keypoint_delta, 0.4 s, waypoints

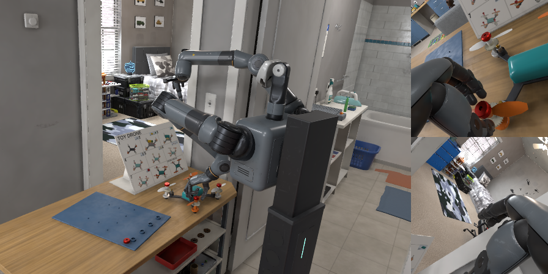R -109 357 1726, 11 90 41, -30 -37 88, 96, tips 17 -13 122, 29 106 123, 6 107 125, -18 107 121. L 24 743 1352, -2 100 2, 97 2 -22, 33, tips 17 -22 123, 26 -72 125, 6 -72 124, -13 -41 65. Base. Camera 828, 3 32 95, 100 -8 0

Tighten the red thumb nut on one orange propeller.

R500500500t500500500i500500500m500500500r500500500 L500500503484500503517501496t499493499i500506499m500505499r500500501 B500500500
